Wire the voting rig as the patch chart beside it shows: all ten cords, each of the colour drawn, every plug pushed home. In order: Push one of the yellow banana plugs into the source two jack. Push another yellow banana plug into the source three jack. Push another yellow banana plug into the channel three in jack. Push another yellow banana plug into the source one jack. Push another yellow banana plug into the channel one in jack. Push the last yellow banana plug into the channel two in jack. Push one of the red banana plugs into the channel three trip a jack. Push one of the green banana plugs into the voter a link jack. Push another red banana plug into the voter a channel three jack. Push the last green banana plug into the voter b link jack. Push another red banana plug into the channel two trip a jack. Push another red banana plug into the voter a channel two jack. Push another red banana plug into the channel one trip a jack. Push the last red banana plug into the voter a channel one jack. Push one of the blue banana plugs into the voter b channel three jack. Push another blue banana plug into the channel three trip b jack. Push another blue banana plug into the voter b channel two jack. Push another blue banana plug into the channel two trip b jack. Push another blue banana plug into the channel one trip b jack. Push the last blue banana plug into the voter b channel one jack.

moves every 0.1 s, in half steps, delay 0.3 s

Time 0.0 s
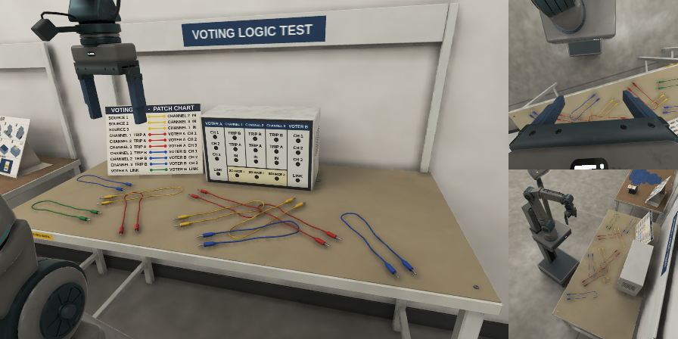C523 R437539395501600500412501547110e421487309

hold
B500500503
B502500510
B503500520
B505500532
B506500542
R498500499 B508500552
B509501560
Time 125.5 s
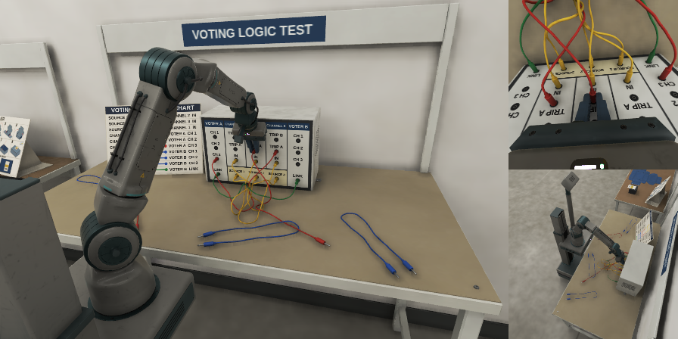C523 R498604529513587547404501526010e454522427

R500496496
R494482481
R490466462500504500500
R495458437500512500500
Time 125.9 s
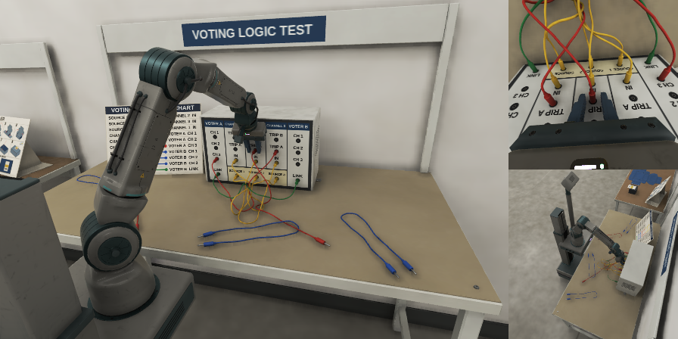C523 R498604529513587547403501526027e454522426

R505462418500524500500
R522480411499542502500
R534498410499556502500
R544512417500562500500
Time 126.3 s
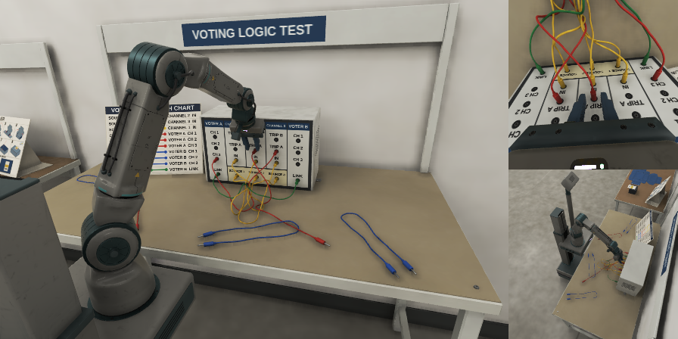C523 R497598520516587547405501531027e446517418

R545518418500562500500
R545518418500562500500
R545520418498564499500
R547520418498564499500
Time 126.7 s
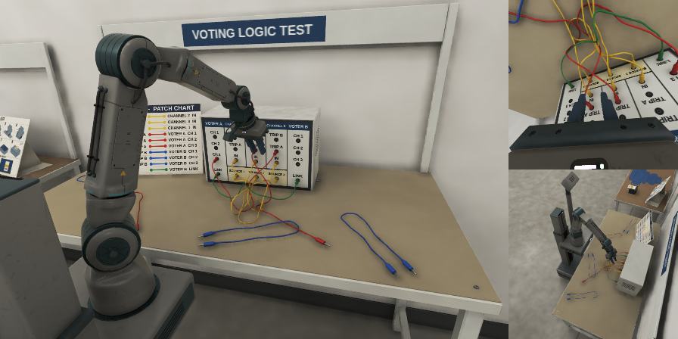C523 R504598502531587538423500564027e437513414

R545522419500564500500
R545524418500564500500
R545526418500564500500
R545528419498564499500
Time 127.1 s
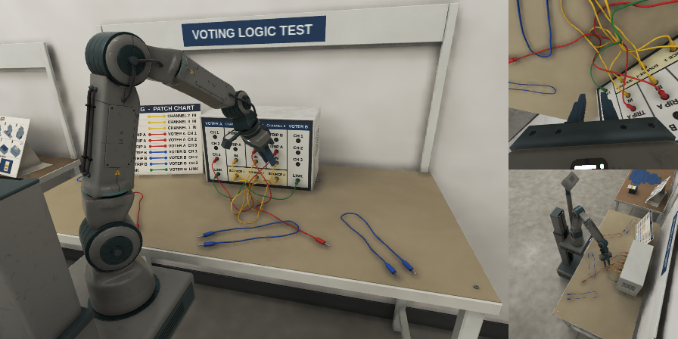C523 R514602486545587521457500590027e435513414

R545530418500564500500
R545530419500564500500e535512515
R544530417500564500500
R543532419498564499500
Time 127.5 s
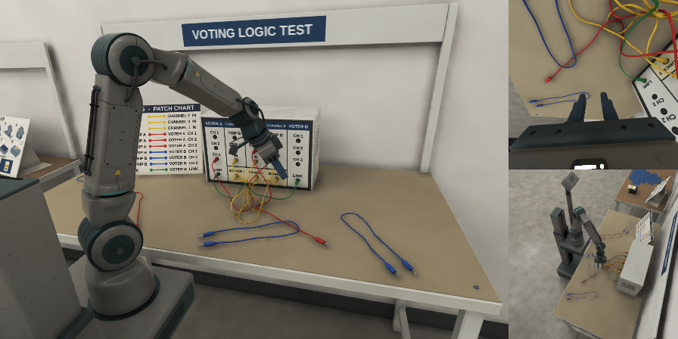C523 R523607470550587500499500600027e438514417

R543534419498562499500
R545536419500562500500
R545540418500560500500
R540546428500548500500
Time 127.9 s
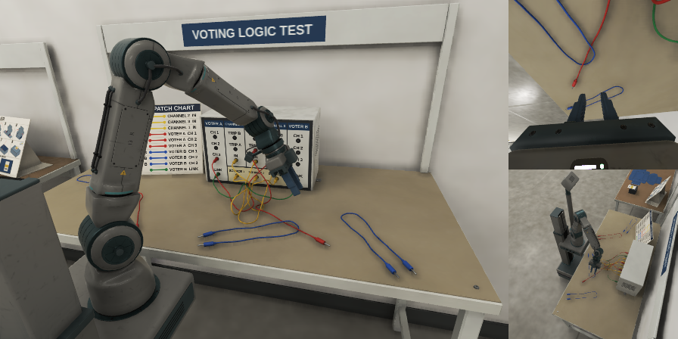C523 R532613454545587479542500591027e446518421

R534548445500532500500
R521536466500516500500
R510520485
R502506496
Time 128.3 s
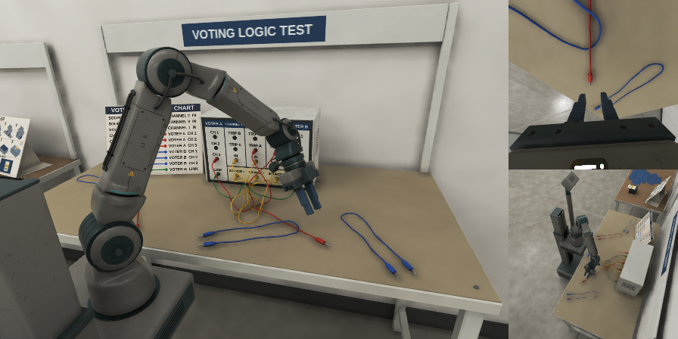C523 R540622439535587464572500569027e456523425

R501502498
R503502499
hold
hold
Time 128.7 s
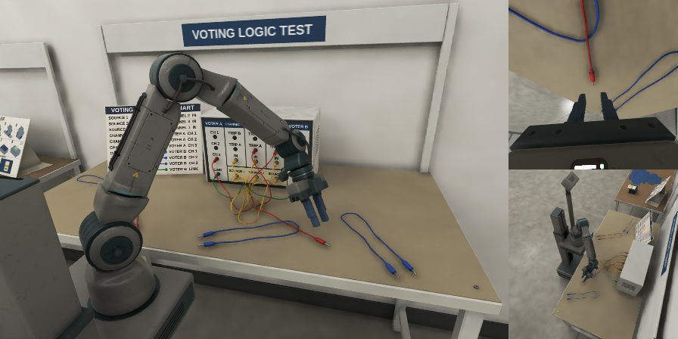C523 R543626435533587462575500566027e458524426

hold
R500514500
R500532500
R500546500
R500548500
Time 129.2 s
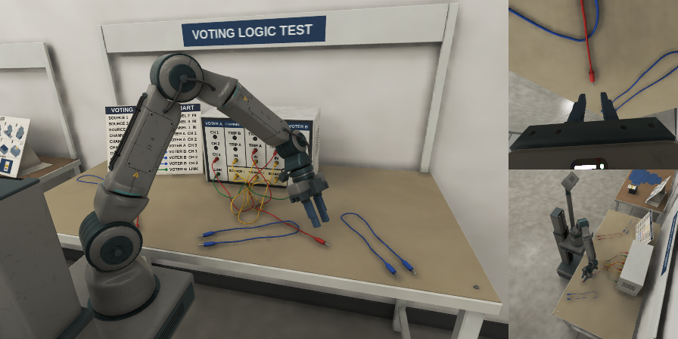C523 R543626435533587462575500566027e459524426

R498546499
R500540500e520514510
R501530498e517512506
R501522498e513510504
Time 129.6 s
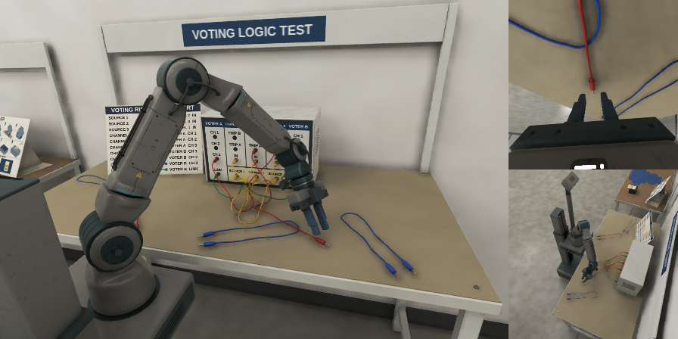C523 R543635435533587462575500566027e462528430

R500512500
R500506500
hold
hold
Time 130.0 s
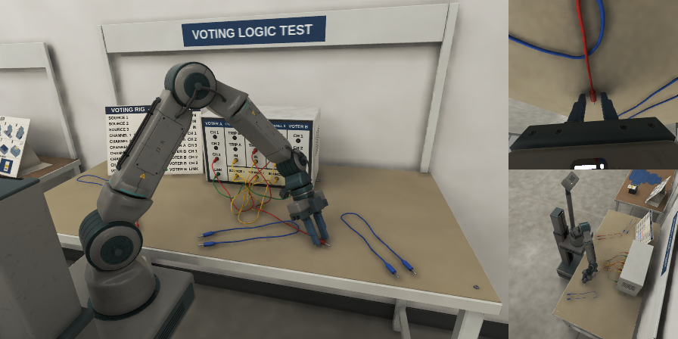C523 R543640435533586462575500566027e465529431

R500506500500502500473
hold
hold
hold
R501492503
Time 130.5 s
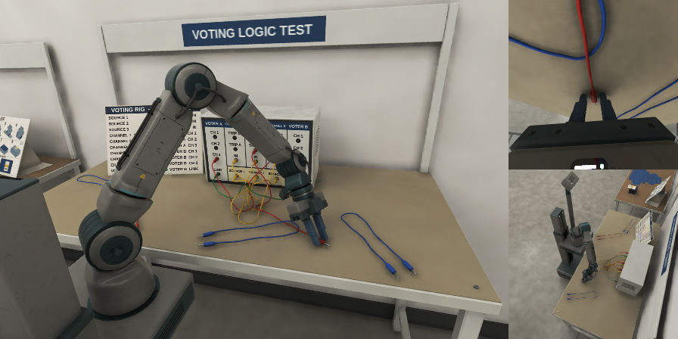C523 R543640435533586462576500565011e465530431

R500468504502498501500
R489440513500492500500
R472424524500482500500
R453430546500468500500
